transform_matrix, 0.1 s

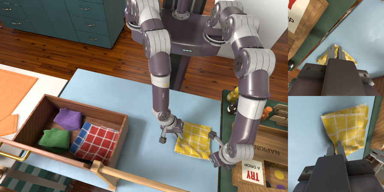R 459 135 823, 0 50 -87, -3 87 50, 12. L 549 300 869, -8 -1 -100, 58 -82 -4, 13. Base. Camera 810 39 1657, -53 -14 -84, -27 96 1
right matrix: -0.999 -0.032 -0.003 0.459 -0.030 0.866 0.499 0.135 -0.013 0.499 -0.867 0.823; gripper: 0.012
left matrix: 0.814 0.576 -0.077 0.549 0.577 -0.817 -0.010 0.300 -0.069 -0.036 -0.997 0.869; gripper: 0.013
base: 0.000 0.000 0.000

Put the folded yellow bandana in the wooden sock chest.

right matrix: -0.999 -0.034 -0.001 0.459 -0.030 0.873 0.488 0.138 -0.016 0.487 -0.873 0.845; gripper: 0.008
left matrix: 0.814 0.576 -0.077 0.549 0.577 -0.817 -0.009 0.300 -0.068 -0.038 -0.997 0.869
